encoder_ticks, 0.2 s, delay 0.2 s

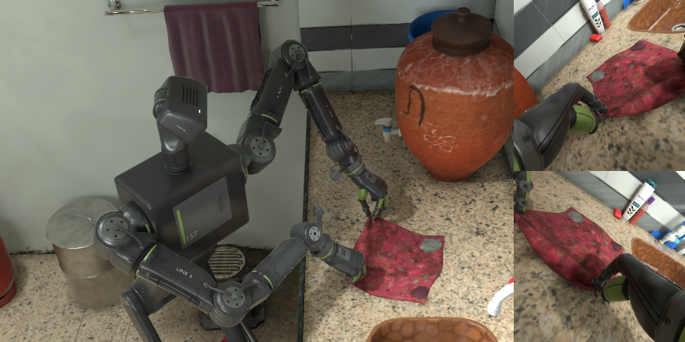R joints 60 -20 -94 81 -152 69 -108, 312 305 881, -6 13 -99, 79 61 3, 0, tips 15 40 125, 23 45 124, 7 52 126, -10 41 57, -21 41 52. L joints 49 128 -98 132 18 -16 92, 213 494 922, 6 -11 -99, -89 -45 0, 0, tips 15 -38 124, 24 -52 126, 7 -53 125, -10 -41 65, -21 -39 59. Torso joints 458. Camera 1301 -689 2413, -63 46 -63, 65 76 -10
2736,1818,973,2965,323,2828,825,0,15,40,125,23,45,124,7,52,126,-10,41,57,-21,41,52,2603,3502,932,3551,2252,1861,3099,0,15,-38,124,24,-52,126,7,-53,125,-10,-41,65,-21,-39,59,458

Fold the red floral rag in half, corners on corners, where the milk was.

2769,1825,1000,3000,352,2861,820,0,17,63,115,21,39,121,5,40,120,-10,42,56,-21,42,51,2603,3503,932,3552,2252,1861,3099,0,15,-39,124,24,-51,125,7,-53,125,-10,-41,65,-21,-39,58,458
